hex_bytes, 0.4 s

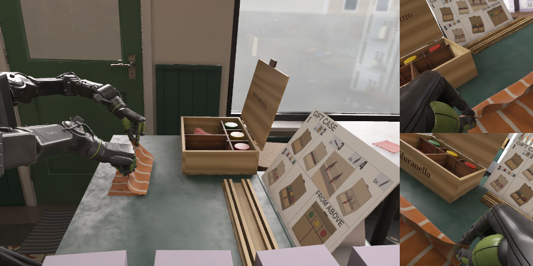R -203 466 796, 13 94 31, 92 -23 32, 0, tips 16 39 125, 19 53 126, 6 45 63, -10 43 56, -22 42 51. L -219 467 1013, 16 91 -38, -96 23 16, 0, tips 13 -39 125, 17 -50 125, 6 -45 62, -10 -43 56, -22 -42 51. Base. Camera 1347, 1 38 92, 100 -4 0

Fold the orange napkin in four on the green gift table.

81D7238AF7FD81A7A3FFF8008008008008008008008008008008008008008008007CE8DF8AA7F1810848FFF800800800800800800800800800800800800800800800800800800
